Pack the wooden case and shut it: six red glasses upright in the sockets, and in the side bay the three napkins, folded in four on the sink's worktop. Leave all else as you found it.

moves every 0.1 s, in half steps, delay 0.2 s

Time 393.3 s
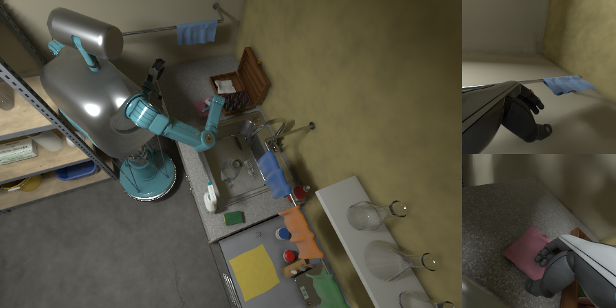C565 R515813456505599484468517593041t515519624i521575625m504575625e507753374 L441772505543511590495599490033t515477624i521429625m504429625e347781458

R490500503525500509500
R491506500525500509500
R493510499521500509500
R497512499512500505500
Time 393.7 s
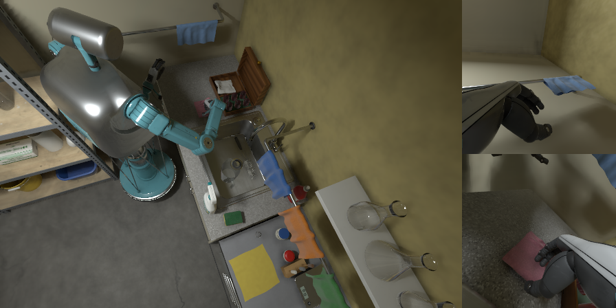C565 R513813457500600500466500594043t515518624i521576625m504576625e506754368 L441772505543511590495599490033t515477624i521429625m504429625e347781458

R500512500505500502500
R501512502
R500508500t500502500i500498500m500497500
R500504500t501508500i500496500
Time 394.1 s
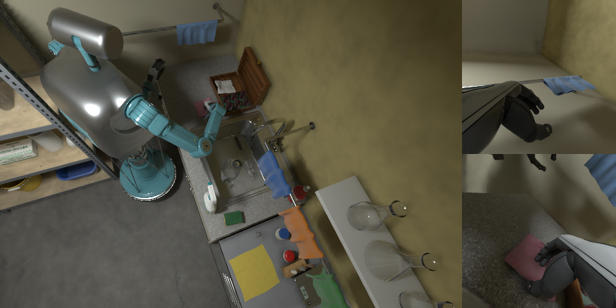C565 R512815457497600508465491593043t515518624i521576625m504576625e504755365 L441772505543511590495599490033t515477624i521429625m504429625e347781458

R498504501497500499500t501519497i500489499m500494499
R498504501t502529492i499483496m500491497
Rt502527491i499482495m500490497
R500500500497500499500t502518494i499486496m500491498
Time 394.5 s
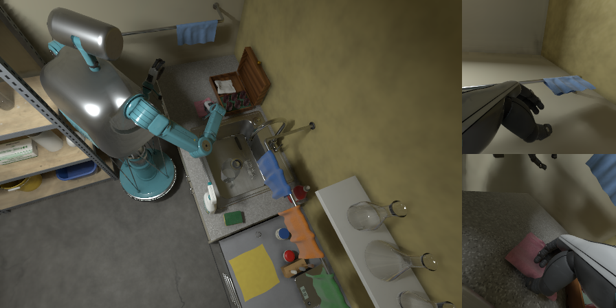C565 R512816458498600507465493594027t516528623i521569625m504572625e504756366 L441772505543511590495599490033t515477624i521429625m504429625e347781458

Rt501508498m500493499
Rt501507498i500492498m500495500
Rt501508497i500490497m501495500
R498500501497500499500t501508498
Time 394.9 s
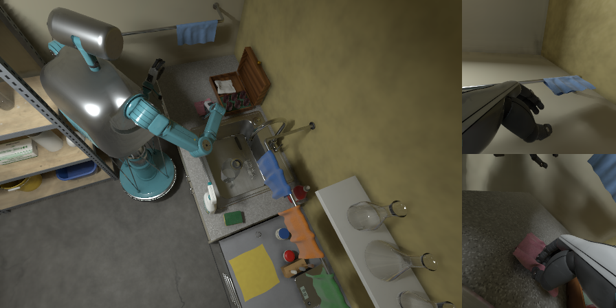C565 R512816458498600506465494594000t517545619i520559623m504561622e504756366 L441772505543511590495599490033t515477624i521429625m504429625e347781458

Rt501509497i500489497m500496499
R500500500497500499500t501511496i500488496m500495499
Rt501512495i500486495m500494498
Rt501514494i499486495m500494498
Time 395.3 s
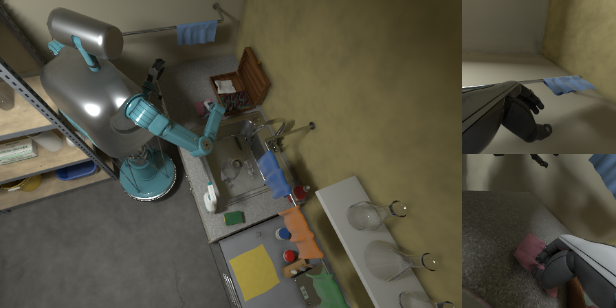C565 R512816458498600505465495594000t517545620i521559624m504559623e504756367 L441772505543511590495599490033t515477624i521429625m504429625e347781458

R500502500497500499500i499485495m500494498
Rt501515494m500494498
R501500502497500499500i499484494m501493498
Rt501516493
